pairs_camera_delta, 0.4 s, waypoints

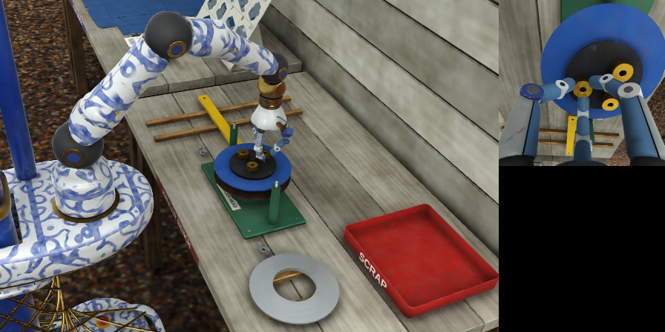R 44 -40 1579, -6 79 60, -100 -4 -5, 22, tips 0 -19 146, 19 8 146, -14 11 146. Base. Camera 1063, 6 -79 -61

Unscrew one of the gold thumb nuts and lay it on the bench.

position x=+0 y=-2 z=-3 rotation rx=+1.8 ry=-24.5 rz=-18.7 grip=-15 thumb thumb_x=+0 thumb_y=+11 thumb_z=-5 index index_x=-17 index_y=-8 index_z=-9 middle middle_x=+14 middle_y=-9 middle_z=-8 | base forward=+0 left=+0 turn_left=+0.0
